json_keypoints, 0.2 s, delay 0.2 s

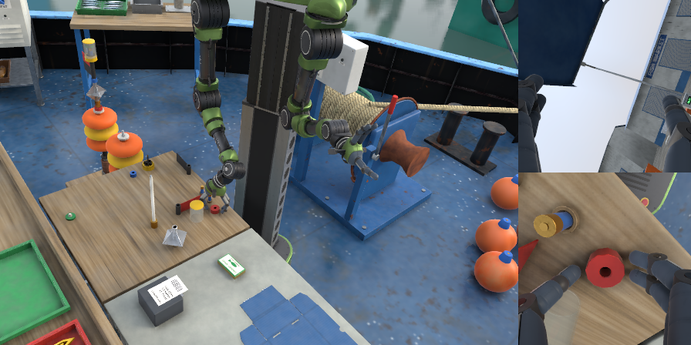R 289 -50 820, 0 0 -100, -35 94 0, 53, tips 0 -35 145, 12 35 146, -12 35 146. L 403 524 1430, 59 55 58, 43 40 -81, 126, tips 0 75 145, 12 -74 147, -12 -74 147. Base. Camera 1544 608 2178, -73 -28 -63, -42 90 10
{"right": {"points": [288.9, -50.4, 939.9, 301.6, -84.3, 819.7, 276.2, -15.4, 820.0], "thumb": [0.0, -35.5, 145.0], "index": [11.5, 34.9, 146.4], "middle": [-11.5, 35.1, 146.3]}, "left": {"points": [331.6, 458.0, 1360.3, 433.8, 553.7, 1371.2, 371.5, 495.2, 1489.7], "thumb": [0.0, 75.2, 145.4], "index": [11.5, -74.1, 146.5], "middle": [-11.5, -74.1, 146.5]}, "base": [0.0, 0.0, 0.000]}

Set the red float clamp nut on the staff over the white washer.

{"right": {"points": [288.8, -50.4, 937.4, 300.2, -80.3, 817.3, 277.6, -19.3, 817.6], "thumb": [0.0, -31.5, 145.0], "index": [11.5, 29.9, 146.4], "middle": [-11.5, 30.1, 146.3]}, "left": {"points": [331.5, 457.8, 1360.3, 433.8, 553.5, 1371.3, 371.4, 495.0, 1489.8]}, "base": [-0.2, 0.0, 0.000]}
